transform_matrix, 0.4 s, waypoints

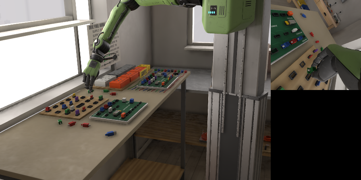R 368 -558 99, 11 -29 -95, 87 50 -5, 1, tips 14 38 124, 24 59 126, 6 49 123, -10 43 56. Base. Camera 1311 617 545, -70 -65 -30, -67 74 -4
matrix: -0.487 0.866 0.112 0.368 0.817 0.497 -0.292 -0.558 -0.309 -0.051 -0.950 0.099; gripper: 0.001; thumb: 0.014 0.038 0.124; index: 0.024 0.059 0.126; middle: 0.006 0.049 0.123; ring: -0.010 0.043 0.056
base: 0.000 0.000 0.000

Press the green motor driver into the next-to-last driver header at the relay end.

matrix: -0.747 0.651 0.134 0.333 0.648 0.758 -0.068 -0.522 -0.146 0.036 -0.989 0.104; gripper: 0.000; thumb: 0.017 0.053 0.119; index: 0.021 0.046 0.121; middle: 0.005 0.046 0.121
